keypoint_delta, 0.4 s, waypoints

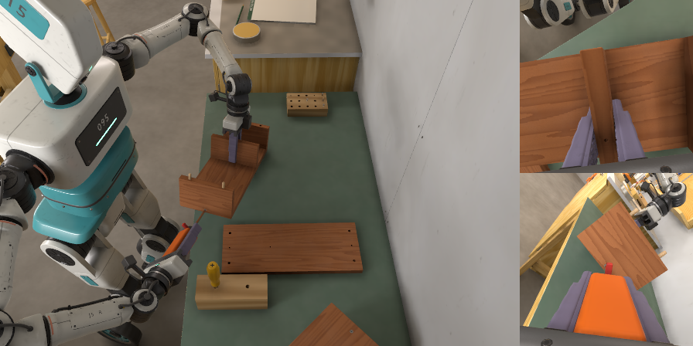R -200 1040 623, 29 28 91, 74 -67 -3, 42. L -96 1109 952, -10 96 -26, 28 28 92, 18. Base. Camera 1180, -1 78 62, 100 1 0

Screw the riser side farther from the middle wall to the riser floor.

R501502515504491503490506503 L495495493491488459501494493 B500500500
